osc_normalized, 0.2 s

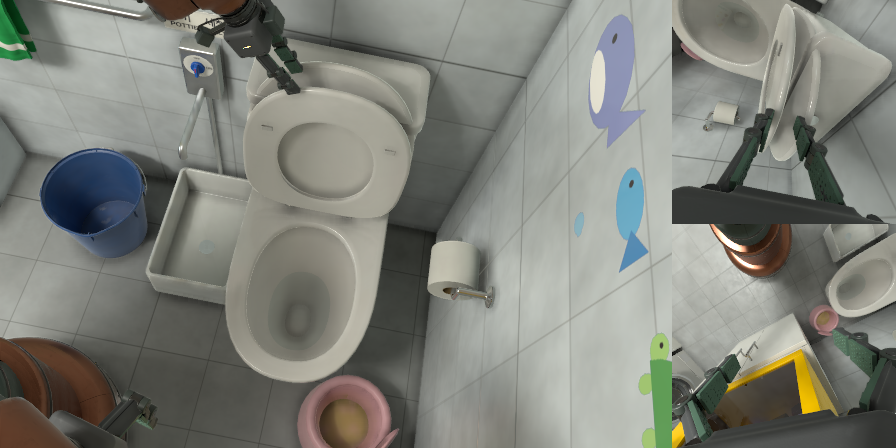R 506 74 1065, 0 0 -100, 0 100 0, 138. L 380 793 907, 39 25 -89, -33 94 12, 35. Camera 679 125 1770, -10 44 -89, 91 40 9

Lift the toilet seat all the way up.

[0.000, -0.001, 0.000, 0.000, 0.000, -0.001, -1.00, -0.041, -0.140, 0.158, 0.014, -0.002, -0.003, 0.49]
